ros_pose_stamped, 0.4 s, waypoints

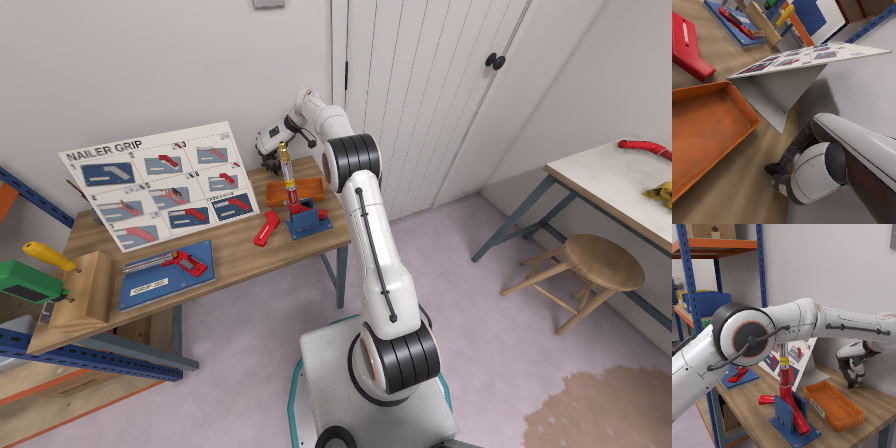R 808 146 29, 26 8 -96, -2 100 7, 0, tips 21 52 176, 23 83 178, 10 62 93, -14 58 83, -30 59 75. Base. Camera 15 134 615, 59 -18 -78, -29 -96 0
pose: {position: {x: 0.8080, y: 0.1461, z: 0.0291}, orientation: {x: -0.007, y: 0.991, z: 0.038, w: 0.130}}
gripper: {position: 0.0000}
thumb: {thumb_x: 0.0213, thumb_y: 0.0516, thumb_z: 0.1764}
index: {index_x: 0.0227, index_y: 0.0826, index_z: 0.1777}
middle: {middle_x: 0.0095, middle_y: 0.0619, middle_z: 0.0932}
ring: {ring_x: -0.0137, ring_y: 0.0581, ring_z: 0.0826}
little: {little_x: -0.0304, little_y: 0.0585, little_z: 0.0745}
base: {forward: 0.0000, left: 0.0000, turn_left: 0.000}

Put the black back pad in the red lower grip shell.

pose: {position: {x: 0.7850, y: 0.1495, z: 0.0875}, orientation: {x: -0.007, y: 0.991, z: 0.038, w: 0.131}}
gripper: {position: 0.0002}
thumb: {thumb_x: 0.0224, thumb_y: 0.0636, thumb_z: 0.1726}
index: {index_x: 0.0244, index_y: 0.0717, index_z: 0.1740}
middle: {middle_x: 0.0095, middle_y: 0.0630, middle_z: 0.0895}
ring: {ring_x: -0.0148, ring_y: 0.0606, ring_z: 0.0799}
little: {little_x: -0.0304, little_y: 0.0589, little_z: 0.0725}
base: {forward: 0.0001, left: -0.0001, turn_left: 0.000}
